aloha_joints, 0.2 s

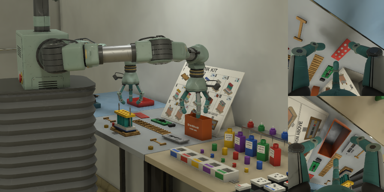R joints 94 18 -105 61 -108 96 -2, 627 -143 110, 0 0 -100, -97 -24 0, 85, tips 0 -51 147, 44 25 147, -44 25 146. L joints 78 54 -84 103 -132 107 87, 483 305 75, 0 0 -100, 31 95 0, 67, tips 0 45 146, 34 -20 142, -34 -20 143. Torso joints 348. Base. Camera -219 -1910 577, 32 93 -20, 94 -33 -1
[1.365, 0.942, -1.464, 1.805, -2.301, 1.870, 1.519, 0.47, 0.000, 0.045, 0.146, 0.034, -0.020, 0.142, -0.034, -0.020, 0.143, 1.648, 0.315, -1.838, 1.057, -1.892, 1.672, -0.032, 0.60, 0.000, -0.051, 0.147, 0.044, 0.025, 0.147, -0.044, 0.025, 0.146, 0.348, 0.000, 0.000, 0.000]

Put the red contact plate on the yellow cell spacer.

[1.315, 0.895, -1.430, 1.672, -2.323, 1.851, 1.666, 0.43, 0.000, 0.041, 0.143, 0.035, -0.020, 0.142, -0.034, -0.021, 0.143, 1.648, 0.315, -1.838, 1.058, -1.892, 1.672, -0.032, 0.60, 0.000, -0.051, 0.147, 0.044, 0.025, 0.147, -0.044, 0.025, 0.147, 0.348, 0.000, 0.000, 0.000]
